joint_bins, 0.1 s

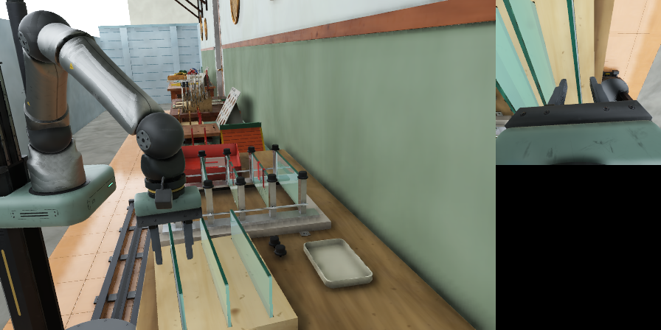R joints 57 45 18 82 -16 56 -141, 468 -428 901, 0 0 -100, -96 -27 0, 44. Torso joints 501. Base. Camera 623 -1026 1253, -2 95 -30, 100 1 -4

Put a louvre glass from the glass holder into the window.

128 128 128 128 128 128 128 102 128 128 128 128
